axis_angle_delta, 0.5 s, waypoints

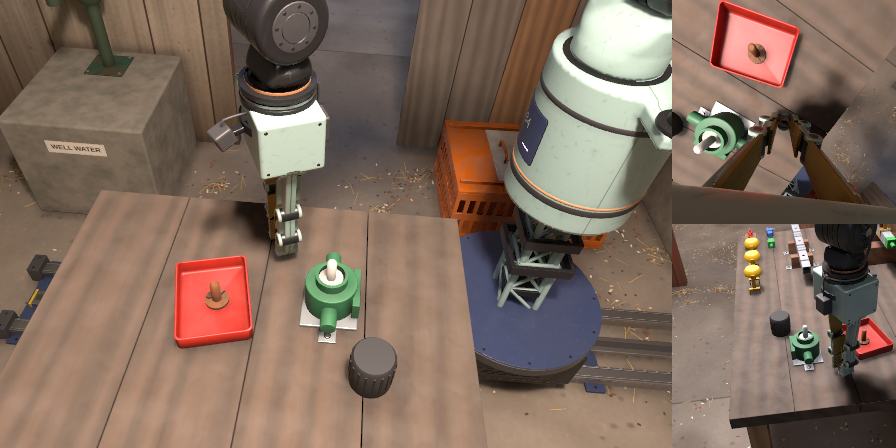R 606 422 39, 0 0 -100, 41 -91 0, 24. Camera 521 946 620, 1 -69 -73, -100 -7 5

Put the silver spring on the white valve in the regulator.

position: 0.0 0.0 2.9; rotation: 0.58 -0.80 -0.16 0.1; gripper: 1.7
